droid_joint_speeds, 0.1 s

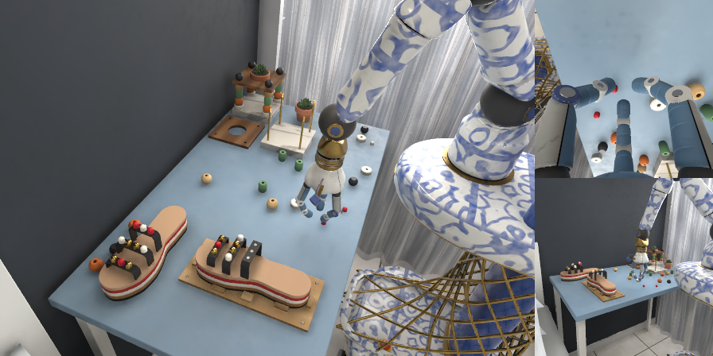R joints -51 36 -17 124 28 23 36, 364 223 840, 1 1 -100, 91 -42 0, 25, tips 0 -20 147, 17 10 146, -18 10 146. Torso joints 565. Base. Camera 228 874 1490, 29 -70 -65, -90 -43 6

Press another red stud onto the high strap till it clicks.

[0.19, -0.02, 0.14, 0.23, 0.07, -0.24, -0.18, 0.83, 0.000, 0.000, 0.000, 0.000, 0.000, 0.000, 0.000, 0.000, 0.000, 0.000, 0.000, 0.000, 0.00]
